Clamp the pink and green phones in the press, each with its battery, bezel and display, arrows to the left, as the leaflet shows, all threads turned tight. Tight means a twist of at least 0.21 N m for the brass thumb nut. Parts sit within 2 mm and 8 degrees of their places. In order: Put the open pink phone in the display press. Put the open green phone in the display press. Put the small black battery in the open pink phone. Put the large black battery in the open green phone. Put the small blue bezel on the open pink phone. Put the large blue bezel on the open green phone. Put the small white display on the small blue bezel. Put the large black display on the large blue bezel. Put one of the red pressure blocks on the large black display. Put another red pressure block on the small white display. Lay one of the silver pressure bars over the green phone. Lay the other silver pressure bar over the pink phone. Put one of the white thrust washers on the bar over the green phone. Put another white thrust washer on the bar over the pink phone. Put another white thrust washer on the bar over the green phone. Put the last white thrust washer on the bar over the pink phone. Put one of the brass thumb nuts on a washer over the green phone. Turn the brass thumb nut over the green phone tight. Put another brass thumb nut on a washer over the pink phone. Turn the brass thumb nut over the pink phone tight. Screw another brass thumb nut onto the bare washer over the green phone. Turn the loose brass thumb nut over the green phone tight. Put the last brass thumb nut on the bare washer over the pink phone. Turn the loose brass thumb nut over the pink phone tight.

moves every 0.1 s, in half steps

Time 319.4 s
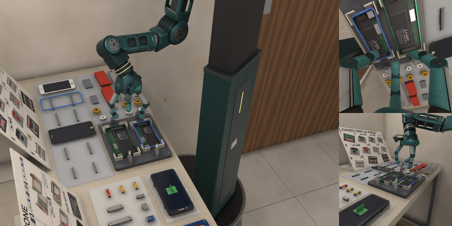C539 R466735544499600498413500549057t500448652i542524653m510494634e504681592

R395500573504562498500
R390500570503564500500
R389500567502564501500
R388500566502564501500
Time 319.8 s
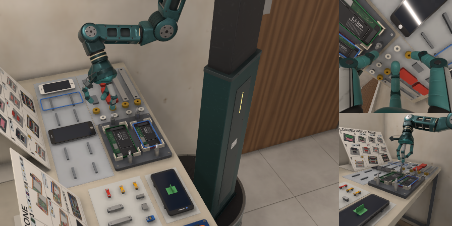C539 R443735559501600499444501583057t500448652i542524653m510494634e495679594

R387500567500566503500
R388502566500564503500
R389508564502562501500
R394516561503560502500
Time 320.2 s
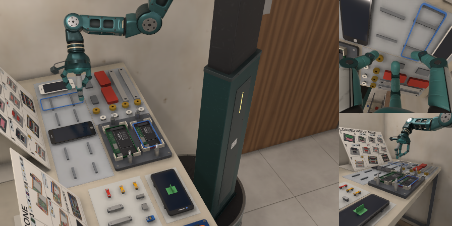C539 R419736573501600499489501599057t500448652i542524653m510494634e482674598

R420538547503548502500
R447558530500532503500
R475554514500514503500
R492536504
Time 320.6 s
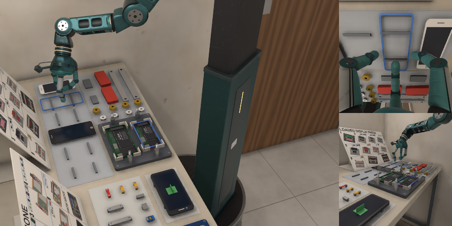C539 R406745581501600500514500599057t500448652i542524653m510494634e472668601

R498516499500500503500
hold
hold
hold
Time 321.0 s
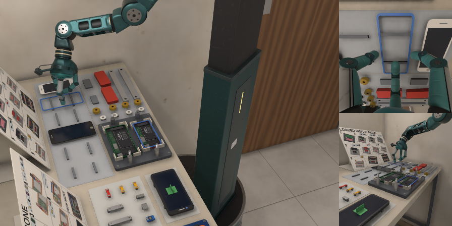C539 R406747581500600500514500599057t500448652i542524653m510494634e471668601

R500502500t500494500i507504500
Ri508505500
hold
hold
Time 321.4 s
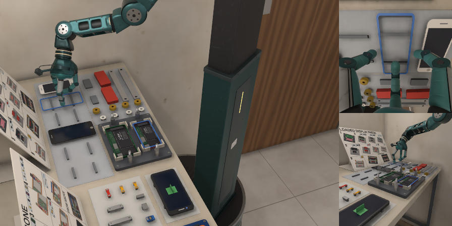C539 R406747581500600500514500599066t500443652i549528653m510494634e471668601

hold
hold
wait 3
R502508501
R502516501t500501500
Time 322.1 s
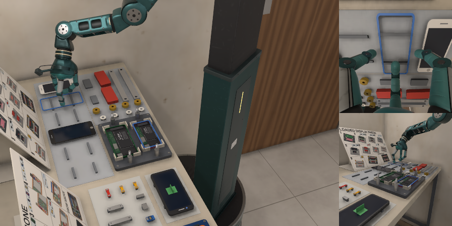C539 R406748581500600500514500599067t500442652i550529653m510494634e471668601

R502522501
R500524500
R500520500
R500510500
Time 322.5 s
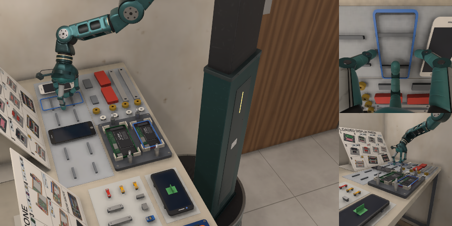C539 R406753581500600500514500599067t500443652i550529653m510494634e468666601

hold
hold
R500502500t500507500
Ri495497500
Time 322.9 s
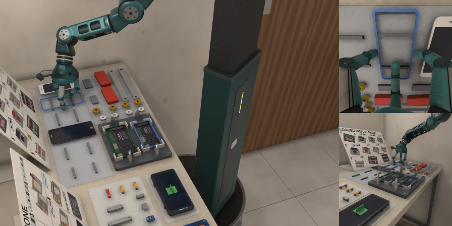C539 R406753581500600500514500599066t500445652i550529652m510494634e468666600

Rt500506500
Rt500503500
Rt500503500
Rt500503499
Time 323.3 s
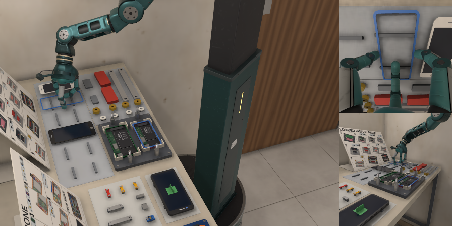C539 R406753581499600500514500599061t500450652i548528652m510494634e468666600

Rt500503499
hold
Rt500502500
Rt500501501
hold
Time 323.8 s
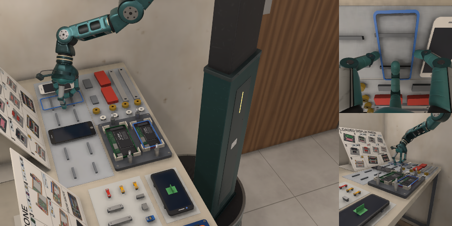C539 R406753581499600500514500599061t500451652i548528652m510494634e468666600

Rt500501502
R503500500t500501501
R502488501
R500476500t500500499
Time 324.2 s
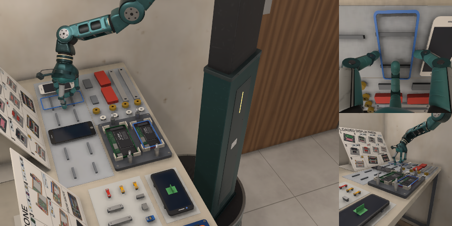C539 R407751581500600500514500599060t500450654i548528652m510494634e469667601

R500472500t500498499
R500478500
R500488500t500498499
Rt500500499i497498500
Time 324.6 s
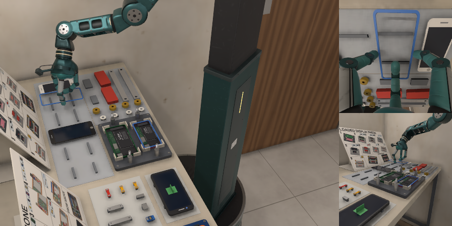C539 R407748581500600500514500599061t500447652i546527653m510494634e471668601

R500498500t500502499
hold
R500500500
hold
hold
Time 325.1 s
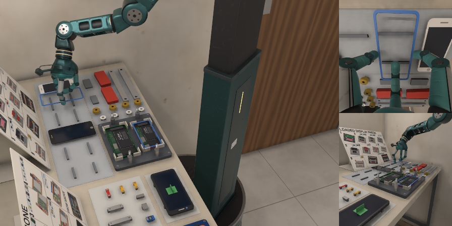C539 R407748581500600500514500599061t500448652i546526653m510494634e471668601

R500490500
R502476497500498500500
R518452483500486500500
R535432466500472500500
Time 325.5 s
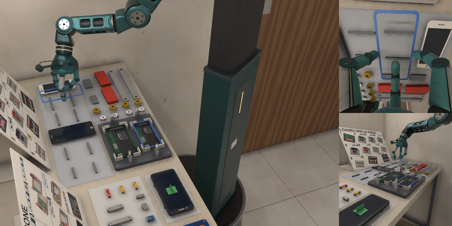C539 R409740578500600500507500600061t500448652i546526653m510494634e474670600

R556428445501454498500
R573438427501438498500
R581462419501430498500
R583484417501428498500
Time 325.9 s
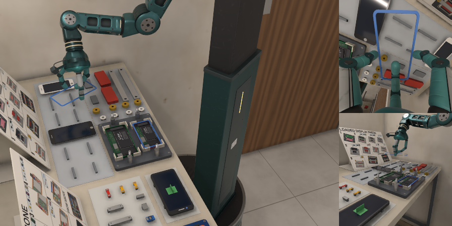C539 R424729563499600501463499593061t500448652i546526653m510494634e482674595

R584498415500428497500
R582500414498430499500
R579502409497432500500
R571506406496434505500
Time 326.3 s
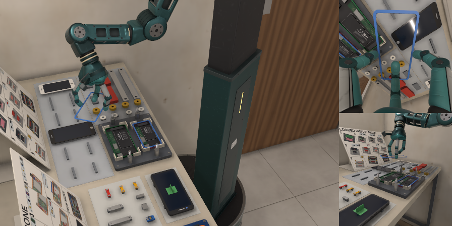C539 R441729544498600499422499563061t500448652i546526653m510494634e487675587

R574522405496432505500
R577540415499434502500
R575558437502440497500
R564564461505450494500
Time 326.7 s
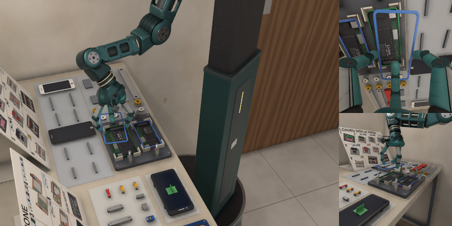C539 R457739528498600499402498521061t500448652i546526653m510494634e490674577

R539552482503470492500
R514534495500488497500
R502516501
hold
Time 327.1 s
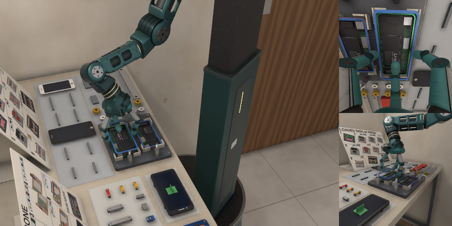C539 R460745527500600500401500511061t500448652i546526653m510494634e489672574

hold
hold
hold
hold
R500500500
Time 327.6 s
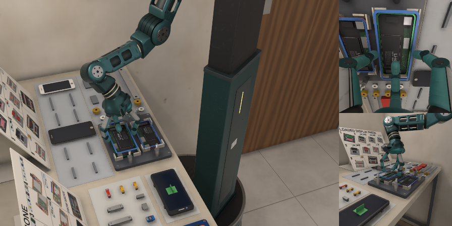C539 R460745527500600500401500512061t500448652i546526653m510494634e489672574

hold
hold
R500504500
R500508500
R500516500
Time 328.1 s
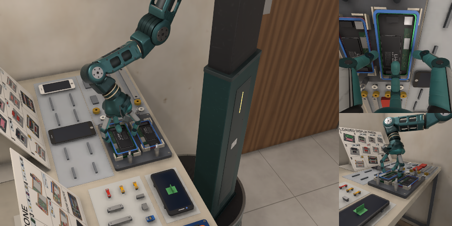C539 R460747527500600500401500512061t500448652i546526653m510494634e489672573

R500520500500502500500
R500518500
R500512500
hold
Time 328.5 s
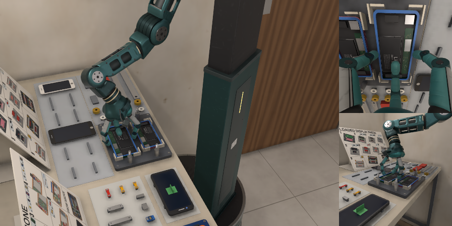C539 R460750527500600500401500512061t500448652i546526652m510494634e488671573

hold
Rt500503501
hold
Rt500497501i504503500
Rt500493500i505503500
Ri505503500
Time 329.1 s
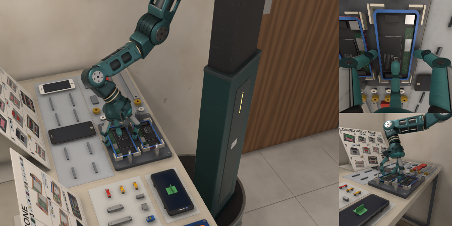C539 R460750527500600500401500513066t500443653i549528653m510494634e488671573

Rt500496499i504502500
Rt500501499
Ri501500500
Rt500502500i498499500
Ri496498500
hold
Rt500501500i496498500
Ri497498500
hold
Ri500500501
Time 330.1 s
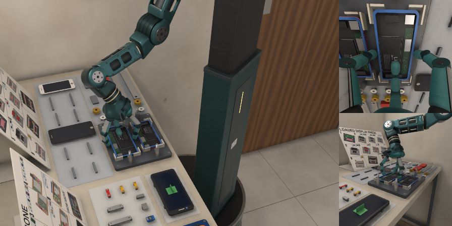C539 R460750527500600499401500513063t500444652i547527653m510494634e488671573

Ri502501500
R500498500i504503500
R500488500i506504500
R498470499500502500500t500499500i503502500
R500444497500506500500i500500499
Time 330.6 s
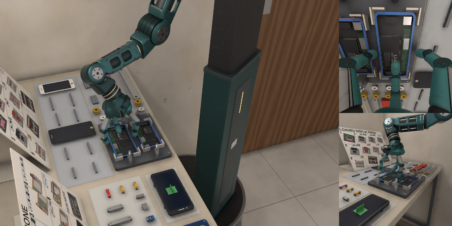C539 R460745527500600499401500514067t500444652i551530653m510494634e489672573

R500426497500516500500t500498501i499499500
R500418497499534502500
R498424499498552503500
R502446504499564502500
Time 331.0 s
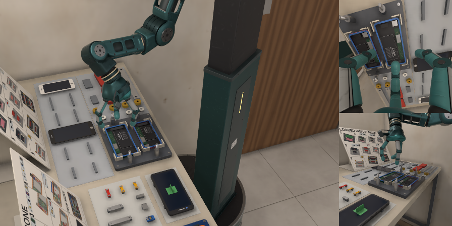C539 R460729526498600498409498541068t500442653i550529653m510494634e493675578

R502470507500570500500
R500488507497570500500
R488496513496570502500
R466500535496572502500
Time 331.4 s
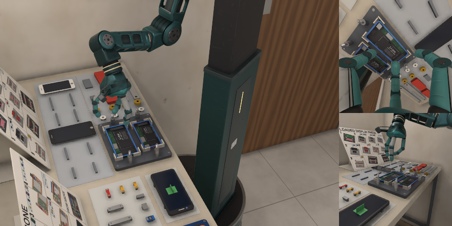C539 R458726529497600499442499581068t500442653i550529653m510494634e499679585

R441500558496572502500
R423500575496570502500
R415500583496570502500
R412502587495570504500
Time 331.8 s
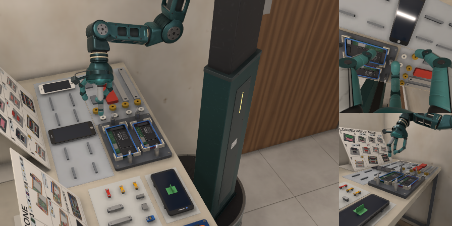C539 R442727545495600497491502600068t500442653i550529653m510494634e501680592

R411500585495570504500
R411500585496570502500
R411500585496570502500
R411500585495570504500
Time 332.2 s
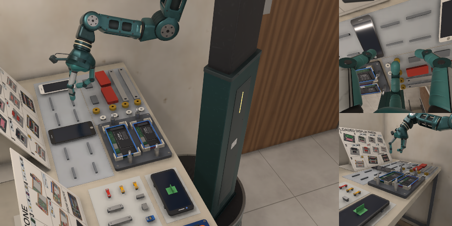C539 R423727563493600496542507590068t500442653i550529653m510494634e498680597

R411500585495570504500
R409500587494570501500
R409502587494568501500
R409510587493566502500
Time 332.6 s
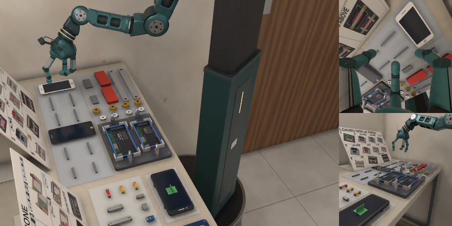C539 R403727582490599495581511557068t500442653i550529653m510494634e490678600

R412524584496554502500
R417546577499534502500
R429564567499516502500
R455574544
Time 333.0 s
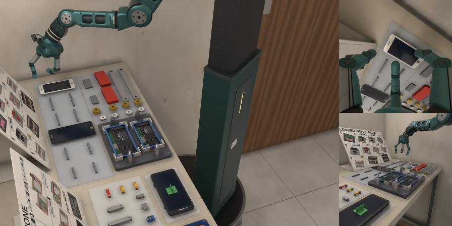C539 R387738598489599494592512537068t500442653i550529653m510494634e476671604

R477568520
R494546505503500502500
R500524500
hold
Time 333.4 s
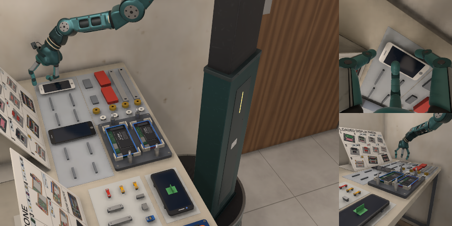C539 R385746599489599495592512537068t500442653i550529653m510494634e470667605

R500502500
hold
hold
Rt500513500i495497500m492504509
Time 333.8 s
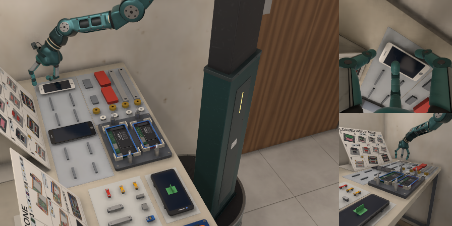C539 R385747599488599496592512537067t500443653i550529653m509495634e470667605

Rt500518502m488507511
Rm487507510
Rt500521498m488507508
Rt500522496m488507507
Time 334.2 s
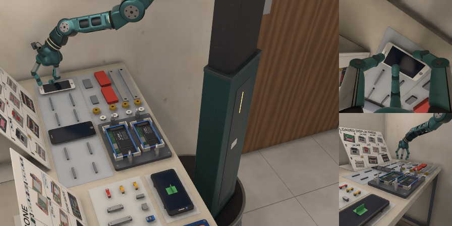C539 R385747599488599496592512537044t500468653i546526653m495503647e470667605

Rt500521495m488507505
Rt500518495m489506503
Rt500517495m490506502
Rt500516495m489506502
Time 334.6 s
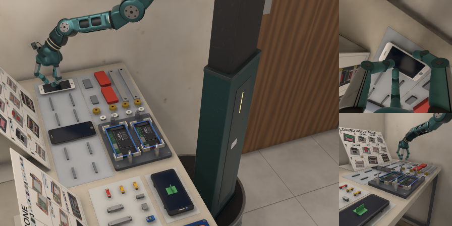C539 R385747599488599496592512537038t500492647i546526653m481511651e470667605

Rt500515494m489506502
Rt500515493m489506502
Rt500513494m489506501
Rt500500502m490506499
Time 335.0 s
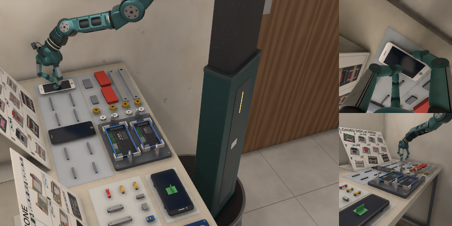C539 R385747599488599496592512537049t500510640i546526653m468518653e470667605

Rt500504498m489506500
Rt500503497m489506500
Rt500503496m491505500
Rt500500498
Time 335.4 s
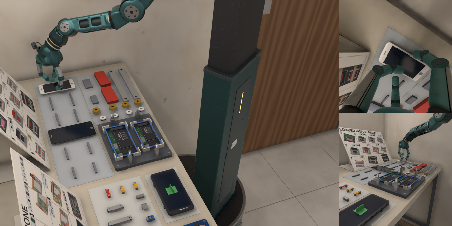C539 R385747599488599496592512537059t500511638i546526653m457525653e470667605

Rt500500498
Rt500501498
Rt500501498
Rt500501497
Rt500501497
Rt500502497
Rt500502497
Rt500502497
Rt500499500
